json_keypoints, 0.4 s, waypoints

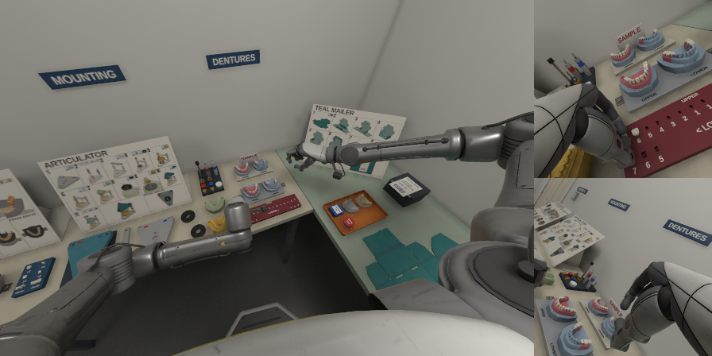R 622 -233 1019, 33 40 -85, 54 66 52, 6, tips 17 35 123, 19 66 124, 7 47 80, -10 44 71. L 534 -9 853, 5 -13 -99, -98 -22 -2, 0, tips 18 -40 122, 19 -61 123, 7 -47 75, -11 -44 67. Base. Head -12 48. Camera 132 -19 1526, 65 -14 -75, -21 -98 0
{"right": {"points": [582.0, -281.9, 1121.8, 614.7, -241.8, 1012.8, 628.6, -225.0, 1026.1], "thumb": [17.0, 35.0, 122.8], "index": [18.7, 66.3, 124.0], "middle": [6.6, 47.2, 80.2], "ring": [-10.4, 43.8, 71.5]}, "left": {"points": [528.4, 6.6, 972.0, 524.6, -11.1, 852.9, 544.1, -6.7, 853.3], "thumb": [18.0, -40.3, 121.8], "index": [19.4, -60.6, 123.2], "middle": [7.2, -46.9, 75.5], "ring": [-10.7, -43.6, 66.8]}, "base": [0.0, 0.0, 0.000], "head": [-0.216, 0.843]}

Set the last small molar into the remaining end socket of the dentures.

{"right": {"points": [582.0, -282.0, 1121.6, 614.8, -241.9, 1012.6, 628.7, -225.1, 1025.9], "thumb": [16.5, 34.4, 122.9], "index": [18.7, 66.3, 123.9], "middle": [6.3, 46.7, 79.4], "ring": [-10.4, 43.8, 70.6]}, "left": {"points": [528.3, 6.6, 978.0, 524.6, -11.1, 858.9, 544.1, -6.7, 859.3], "thumb": [17.8, -42.4, 121.1], "index": [19.0, -59.4, 123.4], "middle": [7.1, -46.9, 75.4], "ring": [-10.7, -43.6, 66.7]}, "base": [-0.1, -0.7, -0.001]}
